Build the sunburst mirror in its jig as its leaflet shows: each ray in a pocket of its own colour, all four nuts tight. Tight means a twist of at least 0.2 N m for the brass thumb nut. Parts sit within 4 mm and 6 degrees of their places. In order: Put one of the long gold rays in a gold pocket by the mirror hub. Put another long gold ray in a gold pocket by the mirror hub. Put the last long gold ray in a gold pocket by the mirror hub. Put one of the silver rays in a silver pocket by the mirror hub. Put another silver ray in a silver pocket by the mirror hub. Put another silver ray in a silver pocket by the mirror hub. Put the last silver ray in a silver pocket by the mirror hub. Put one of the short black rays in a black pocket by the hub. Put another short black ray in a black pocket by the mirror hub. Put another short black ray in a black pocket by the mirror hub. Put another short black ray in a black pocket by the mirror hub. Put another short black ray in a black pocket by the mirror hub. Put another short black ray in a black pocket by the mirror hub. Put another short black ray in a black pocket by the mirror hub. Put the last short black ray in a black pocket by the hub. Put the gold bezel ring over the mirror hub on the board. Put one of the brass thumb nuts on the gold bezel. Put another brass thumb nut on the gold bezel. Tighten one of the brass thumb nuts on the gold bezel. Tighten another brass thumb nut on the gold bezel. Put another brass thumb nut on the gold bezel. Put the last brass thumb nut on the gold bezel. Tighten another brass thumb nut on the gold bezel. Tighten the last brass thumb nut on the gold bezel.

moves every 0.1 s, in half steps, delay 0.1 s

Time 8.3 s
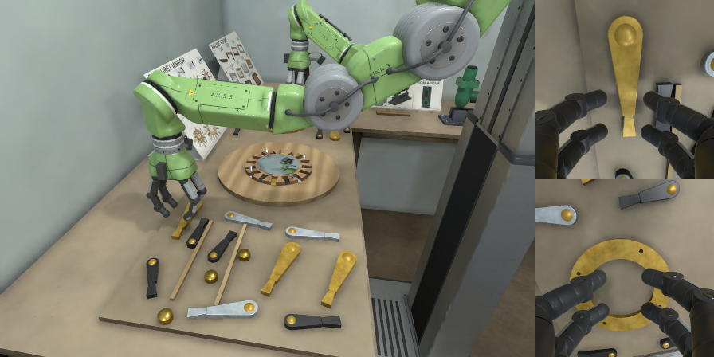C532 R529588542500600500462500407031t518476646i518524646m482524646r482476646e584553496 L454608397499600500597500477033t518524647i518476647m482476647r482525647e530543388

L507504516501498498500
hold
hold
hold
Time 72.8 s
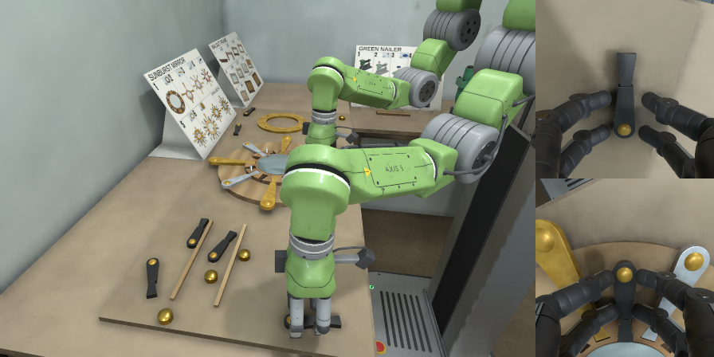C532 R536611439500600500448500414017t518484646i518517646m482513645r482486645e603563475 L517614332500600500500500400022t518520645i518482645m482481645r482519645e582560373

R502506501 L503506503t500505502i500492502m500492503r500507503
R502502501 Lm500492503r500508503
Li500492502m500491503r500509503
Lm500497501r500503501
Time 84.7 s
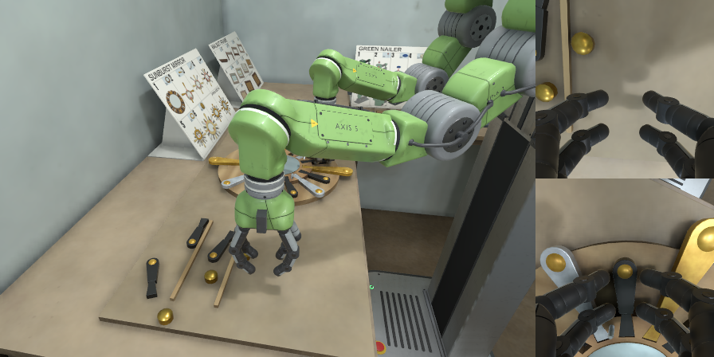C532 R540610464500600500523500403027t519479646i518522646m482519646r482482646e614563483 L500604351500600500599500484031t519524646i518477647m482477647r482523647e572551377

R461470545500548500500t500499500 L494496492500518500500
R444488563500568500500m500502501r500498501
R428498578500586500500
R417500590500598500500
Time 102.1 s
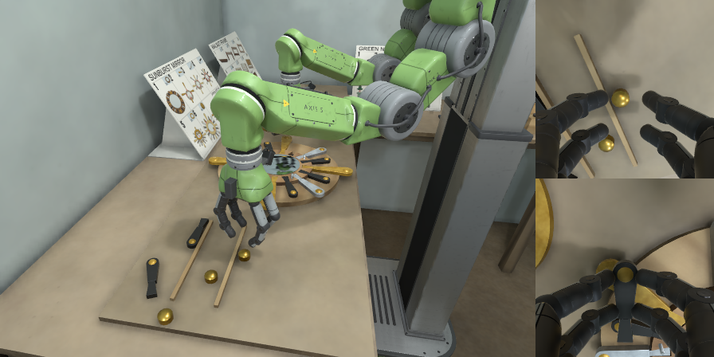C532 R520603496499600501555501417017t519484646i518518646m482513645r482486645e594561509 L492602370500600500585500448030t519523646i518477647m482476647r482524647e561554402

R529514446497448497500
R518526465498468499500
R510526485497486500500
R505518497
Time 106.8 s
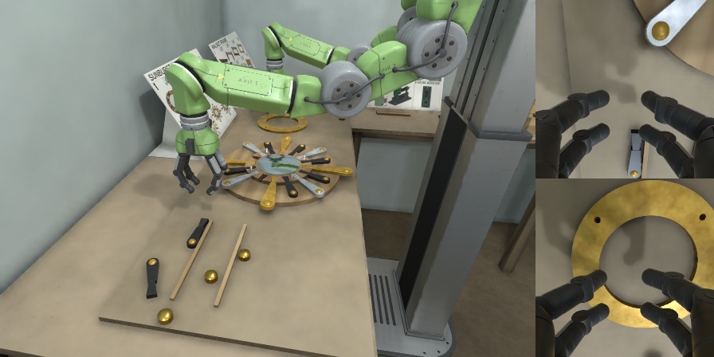C532 R507604551501600499600499497031t519476646i518524646m482523646r482476646e579554520 L463604413500600500599500483028t519522646i518478647m482477647r482523647e540547413

R469496611503478503500
R476496589503482503500
R484498561503486503500
R490498538502492501500
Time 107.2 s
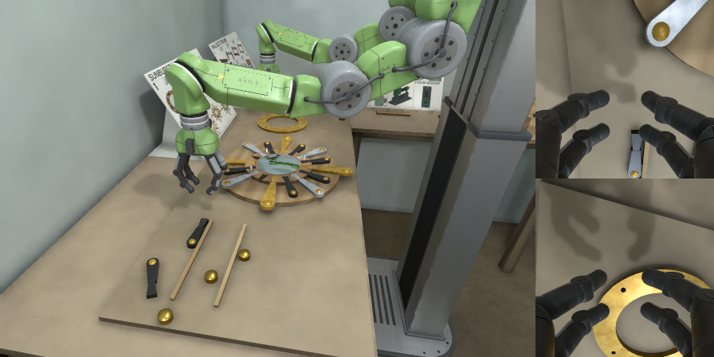C532 R501604573501600499599500512031t519476646i518524646m482523646r482476646e567548532 L463604413500600500599500483028t519522646i518478647m482477647r482523647e541547413

R496496515502496501500
hold
hold
R500498500
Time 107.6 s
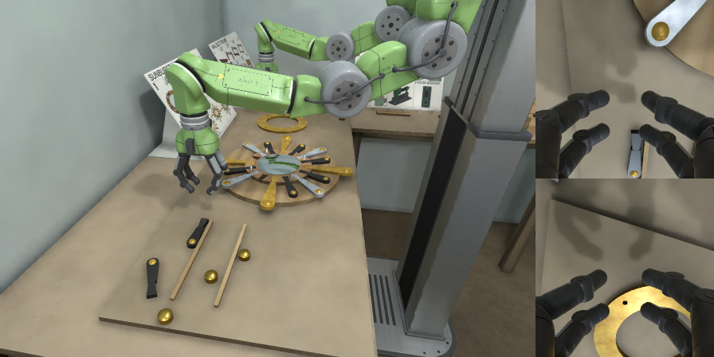C532 R500604576500600500599500515031t519476646i518524646m482523646r482476646e565547535 L463604413500600500599500483028t519522646i518478647m482477647r482523647e541547413

hold
hold
hold
R503498497
R501498496 L503500497
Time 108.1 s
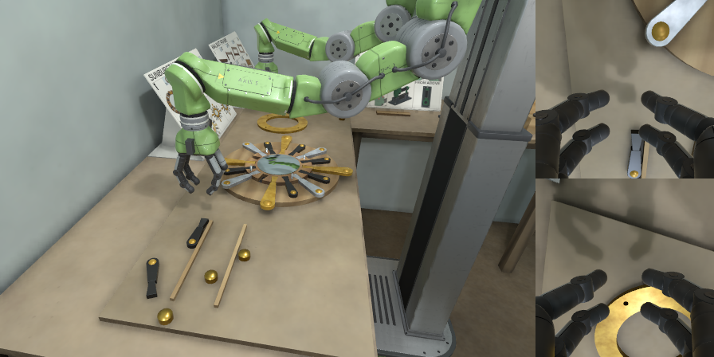C532 R500604576500600500599500515031t519476646i518524646m482523646r482476646e565547535 L463604413500600500599500483028t519522646i518478647m482477647r482523647e541547413

hold
L501498498
hold
hold
B500504500
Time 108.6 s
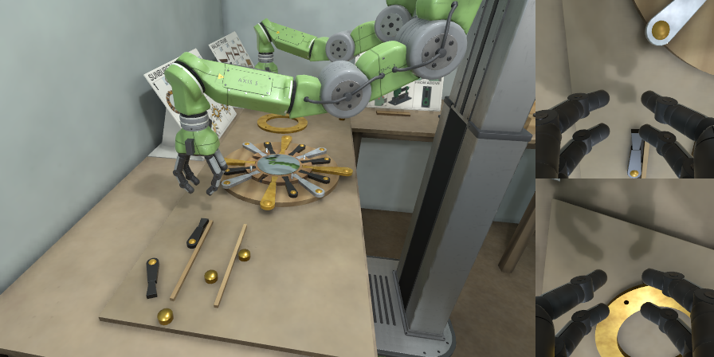C532 R500604576500600500599500515031t519476646i518524646m482523646r482476646e565547535 L463604413500600500599500483028t519522646i518478647m482477647r482523647e540547413

B500515499
B500529499
B500542498
B500550498
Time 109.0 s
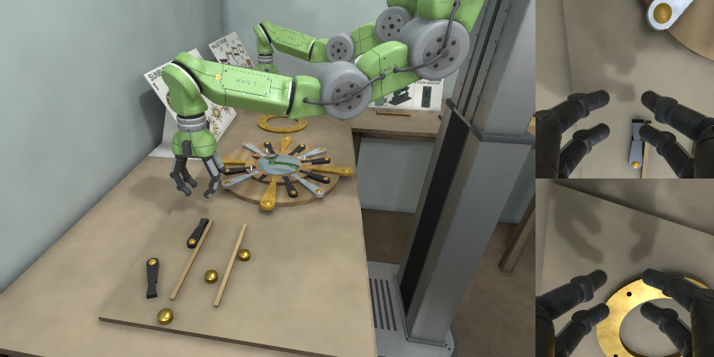C532 R499604570500600499599500515031t519476646i518524646m482523646r482476646e564547529 L462603407500600499599500483028t519522646i518478647m482477647r482523647e539547408

B500551498
B500544499
B500532499
B500516499
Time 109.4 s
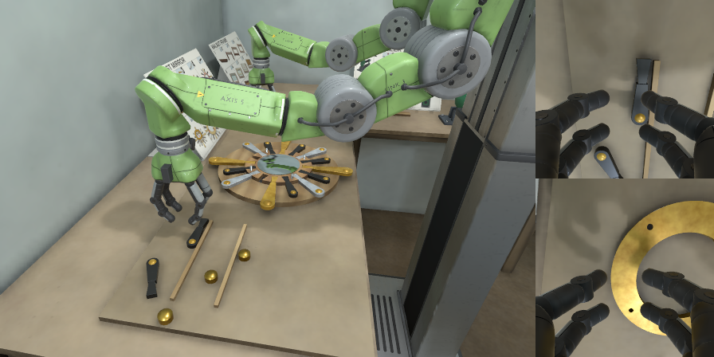C532 R496603548500600501599500514031t519476646i518524646m482523646r482476646e561547509 L458604385500600501599500483028t519522646i518478647m482477647r482523647e536547388

hold
hold
hold
hold
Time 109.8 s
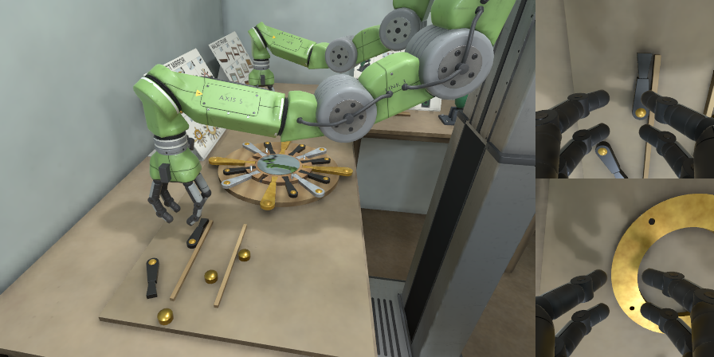C532 R496604549500600500599500514031t519476646i518524646m482523646r482476646e560547506 L458603386500600500598500483028t519522646i518478647m482477647r482523647e535547385

hold
hold
hold
hold
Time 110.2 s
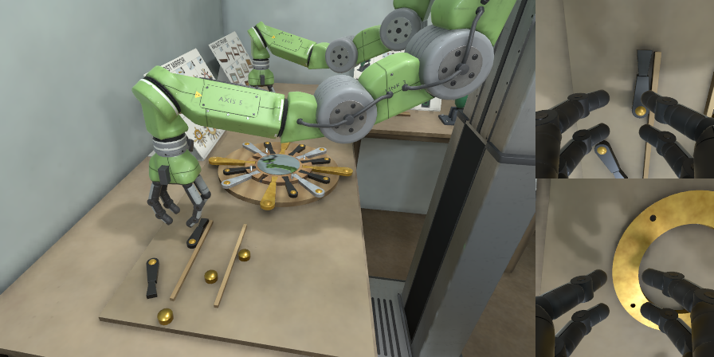C532 R495604547500600500599500514031t519476646i518524646m482523646r482476646e561547505 L458604384500600500598500483028t519522646i518478647m482477647r482523647e535547384

hold
Rt500499501i500501501m500501501r500499501
Rt500490503i500509503m500510503r500490503
Rt500476505i500527505m500527505r500473505
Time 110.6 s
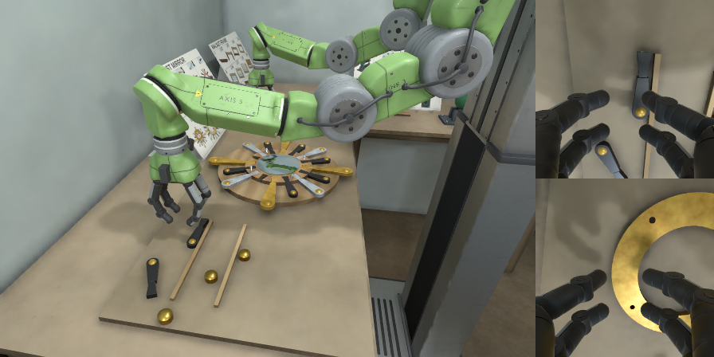C532 R496604548500600500599500514033t519475647i518525647m482524647r482475647e561547506 L458604385500600500598500483028t519522646i518478647m482477647r482523647e535547384

Rt500462502i500538502m500538502r500463502
Rt500462497i500539497m500539497r500462497
Ri500525495r500475495
Rt500488496
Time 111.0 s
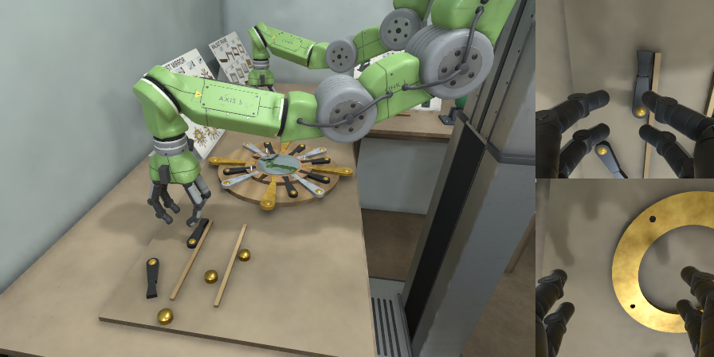C532 R496604547500600500599500514118t519432649i518567649m482566649r482434649e561547506 L458604385500600500598500483028t519522646i518478647m482477647r482523647e535547384

hold
hold
Rt500503500i500499500m500499499r500502500 L507506498
Rt500515500i500493500m500494499r500508500 L514512496
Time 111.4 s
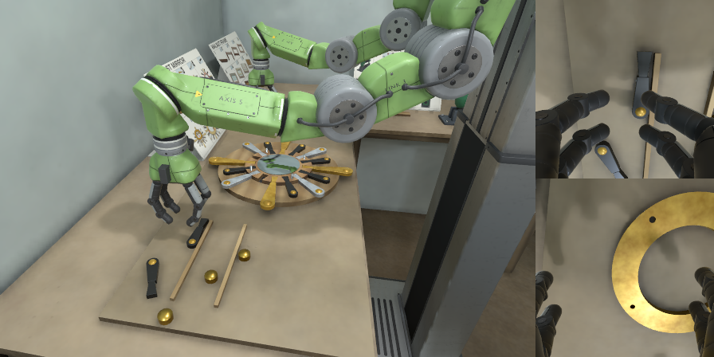C532 R496604548500600500599500514126t519425646i518574647m482573647r482427646e561547506 L458604385500600500598500483028t519522646i518478647m482477647r482523647e535547384

Rt500513500i500488500m500489499r500512500 L522524495
Rt500510500i500489500m500489500r500511500 L526532493
Rt500506500i500489500m500488500r500511500 L522530495
Ri500489500m500488500r500511500 L515518497
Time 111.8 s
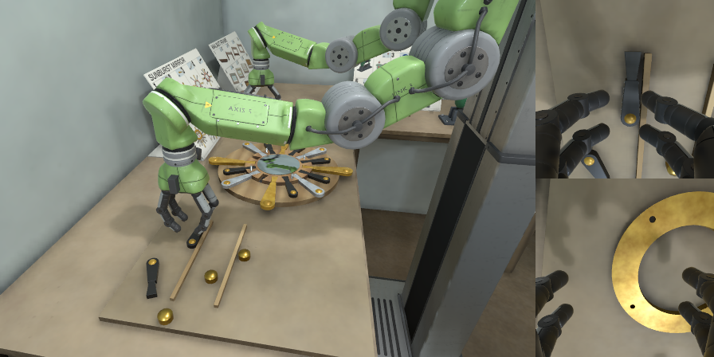C532 R496604548500600500599500514104t519441647i518561647m482561647r482440647e561547506 L462610384500600500598500483028t519522646i518478647m482477647r482523647e539549384

Rt500504500i500489500m500488500r500511500 L508508499
Rt500505500i500489500m500488499r500511499 L504504498
Rt500507500i500489496m500488494r500512494
Rt500508500i500489491m500488488r500512489
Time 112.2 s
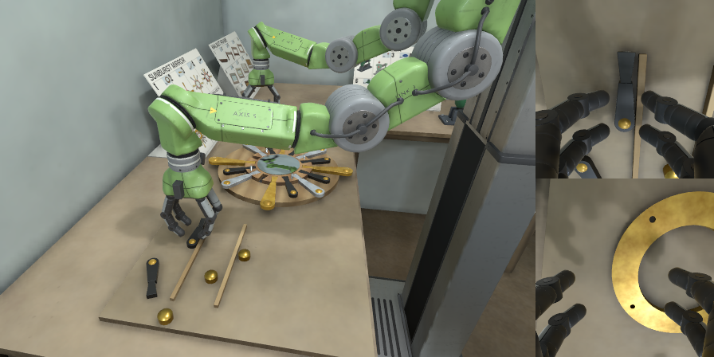C532 R496604548500600500599500514083t519447647i518547647m482545646r482454646e560547506 L463611384500600500598500483028t519522646i518478647m482477647r482523647e541551384

Rt500509499i500488486m500488486r500513486
Rt500509494i500490487m500496493r500504493
R503498497t500509491i500496493m500496495r500503494
Rt500509488i500498497m500498498r500502497 L504498498
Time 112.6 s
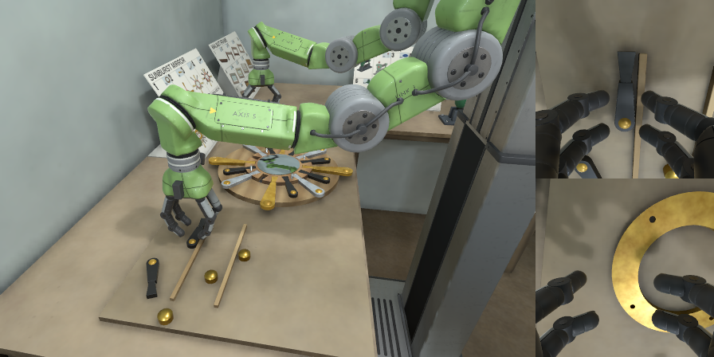C532 R496604547500600500599500514056t519459643i518531632m482533633r482467633e560547506 L463611384500600500598500483028t519522646i518478647m482477647r482523647e541551384

Rt500509494i500498499r500502499
Rt500506500i500491497m500492497r500508497
Rt500498500i500500501m500500499r500501500
Rt500500495i500502501m500502500r500498500
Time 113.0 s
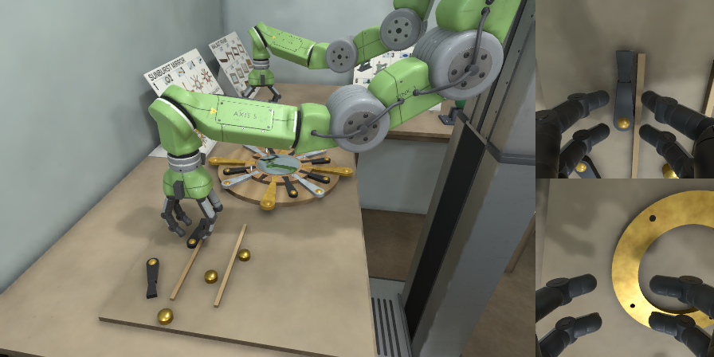C532 R496604547500600500599500514041t519469636i518526629m482527630r482473630e561547505 L463611383500600500598500483028t519522646i518478647m482477647r482523647e541551384

Ri500504501 L500502500
Rt500502497 L500508500
L502514501
L502514501
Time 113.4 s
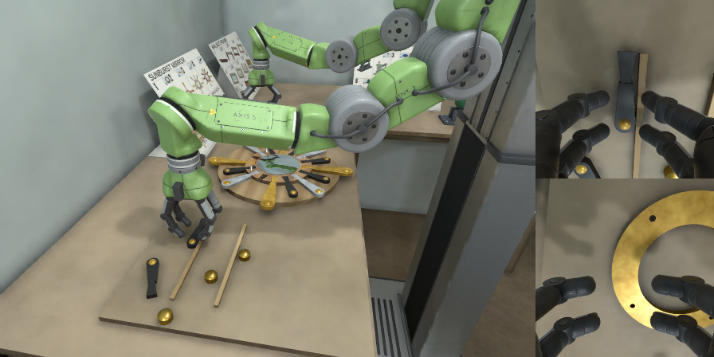C532 R496604547500600500599500514045t519469631i518530631m482530630r482469630e561547505 L463612384500600500598500483028t519522646i518478647m482477647r482523647e540551384

L499510502
L496504499
L494500501
L492500501
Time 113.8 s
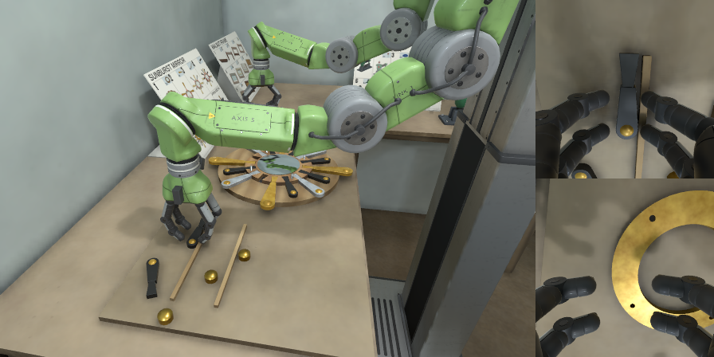C532 R496604547500600500599500514045t519469631i518530631m482531630r482469630e561547505 L462614384500600500598500483028t519522646i518478647m482477647r482525647e540551384

L492500501r500497499
L489500501
L489502501r500493498
L486502501i500501500m500502499r500494498
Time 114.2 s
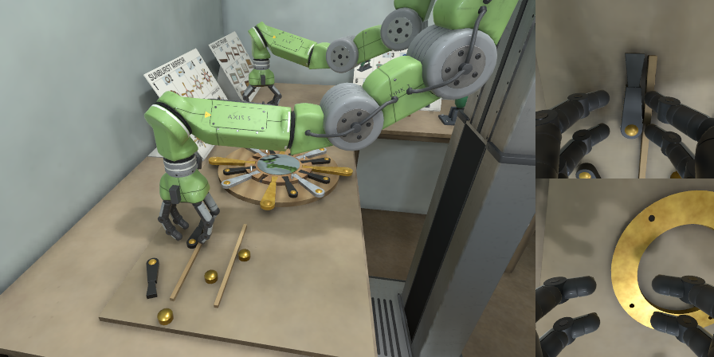C532 R496604547500600500599500514045t519469631i518530631m482531630r482469630e561547505 L461614384501600500598499483032t519526647i518478647m482477647r482529648e538550384

L486506501t500491498i500508498m500509498r500486497
L486512501i500509497m500509497r500485496
L486514501i500507498
Lm500503499
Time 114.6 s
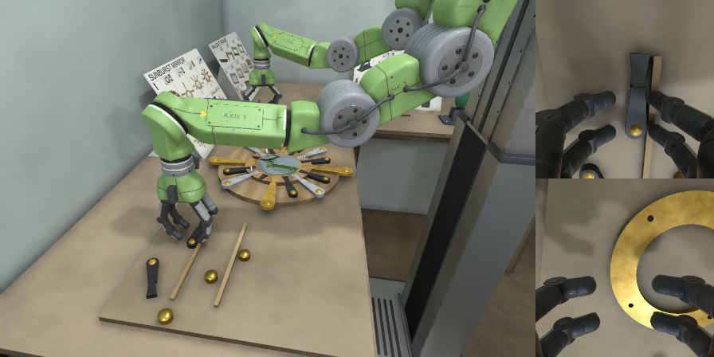C532 R496603547500600500599500514045t519469631i518530631m482531630r482469630e560547505 L460614384502600500598498483028t519530647i518485644m482485645r482533648e535549384

hold
hold
L489498501
R497504497 L492484501
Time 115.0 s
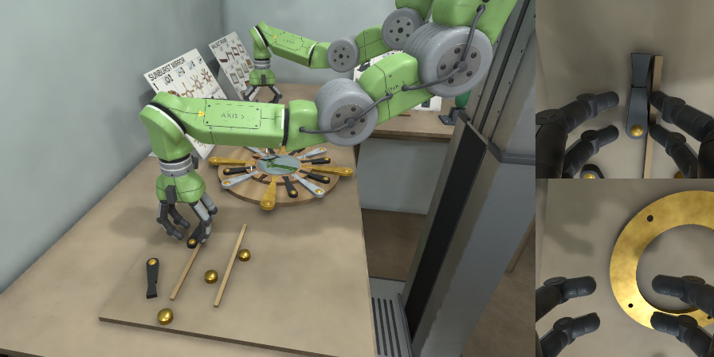C532 R496604547500600500599500514045t519469631i518530631m482531630r482469630e560547506 L460614384503600500598497483027t519530647i518487644m482487644r482533648e534549384

R498520499 L496482499
R503538500 L506484499t500501500i500491502m500490502r500488498
R508542499 L523500498t500504501r500501501
R508530499 L518500497i500492502m500492502
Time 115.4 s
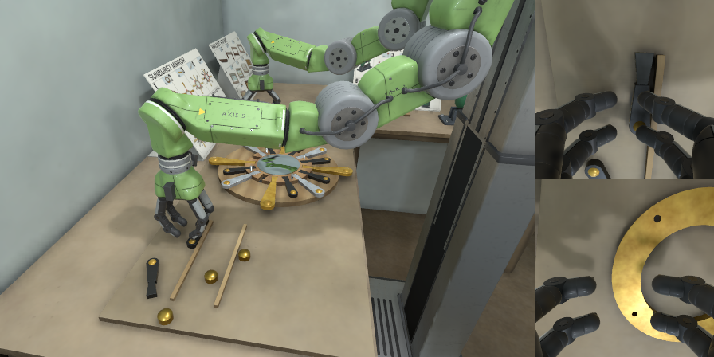C532 R495609547501600500599499514045t519469631i518530631m482531630r482469630e560548505 L459612384500600500598500483022t519520646i518483645m482482645r482520645e536549384

R504514498
hold
hold
L499502504500490500500
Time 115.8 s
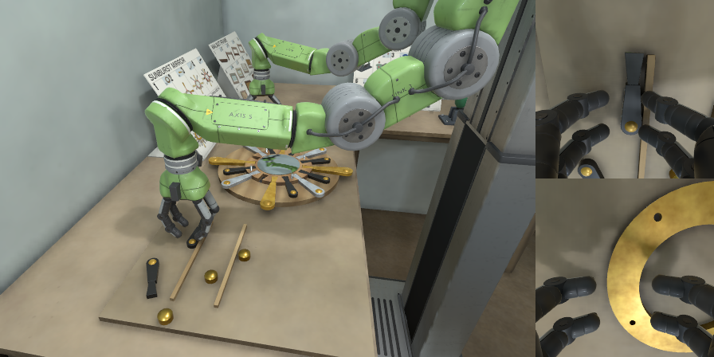C532 R496612547500600500599500514045t519469631i518530631m482531630r482469630e561549505 L461613384500600500598500483029t519523646i518477647m482477646r482522646e539550384

L498502509500482500500
L498502509500486500500
L501504506500492500500
hold
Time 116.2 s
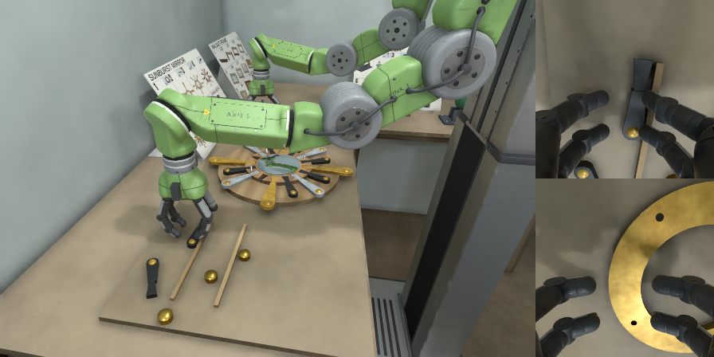C532 R496612547500600500599500514045t519469631i518530631m482531630r482469630e561549505 L460614385500600500600500491029t519523646i518477647m482477646r482522646e538550385

L502502501
L498502499
L496500499
L494500501
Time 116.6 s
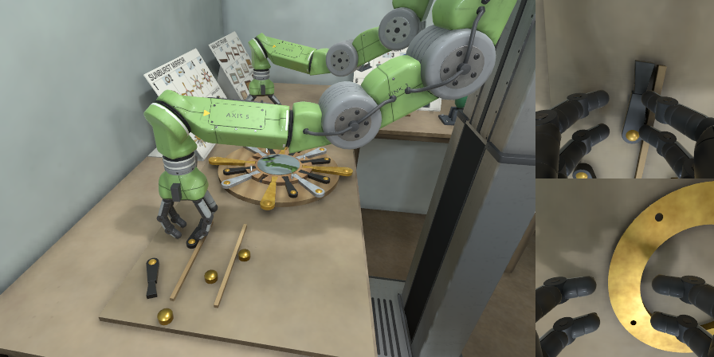C532 R496612547500600500599500514045t519469631i518530631m482531630r482469630e561549505 L460614386500600500600500492029t519523646i518477647m482477646r482523646e538550385

L490500502
L487500503
L486500501
L486500501
